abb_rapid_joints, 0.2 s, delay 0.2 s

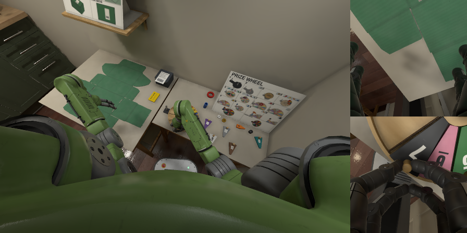R joints -33 -28 57 74 136 130 -123, 359 1 58, -4 4 -100, 34 -94 -5, 7, tips 19 -13 146, 18 10 146, -18 6 144, -18 -6 144. L joints 42 -11 69 52 125 141 -147, 399 486 146, 0 0 -100, 64 -77 0, 126, tips 18 74 147, 18 -74 147, -18 -74 147, -18 74 147. Torso joints 729. Base. Camera 94 6 794, 43 3 -90, 8 -100 0
T_ROB_R: MoveAbsJ [-33.1,-27.5,56.9,73.6,136.4,129.7,-123.1], vmax, fine, tool0;
T_ROB_R: g_MoveTo 6.5;
T_ROB_R: Set_thumb [18.5,-12.7,145.9];
T_ROB_R: Set_index [18.4,9.8,146.1];
T_ROB_R: Set_middle [-18.4,5.5,143.8];
T_ROB_R: Set_ring [-18.4,-6.1,143.7];
T_ROB_L: MoveAbsJ [42.2,-11.4,69.0,52.0,125.4,141.1,-146.9], vmax, fine, tool0;
T_ROB_L: g_MoveTo 126.1;
T_ROB_L: Set_thumb [18.4,74.0,146.6];
T_ROB_L: Set_index [18.4,-74.1,146.5];
T_ROB_L: Set_middle [-18.4,-74.1,146.5];
T_ROB_L: Set_ring [-18.4,74.1,146.5];
Set_torso [728.7];
Set_base [0.0,0.0,0.0];

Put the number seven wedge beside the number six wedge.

T_ROB_R: MoveAbsJ [-35.4,-28.6,55.2,75.9,135.9,125.9,-119.2], vmax, fine, tool0;
T_ROB_R: g_MoveTo 0.0;
T_ROB_R: Set_thumb [18.5,-2.6,141.5];
T_ROB_R: Set_index [18.4,-6.7,139.1];
T_ROB_R: Set_middle [-18.4,-3.7,139.5];
T_ROB_R: Set_ring [-18.4,3.1,139.4];
T_ROB_L: MoveAbsJ [42.1,-11.3,68.9,52.0,125.4,141.1,-146.9], vmax, fine, tool0;
Set_base [0.0,0.1,0.0];
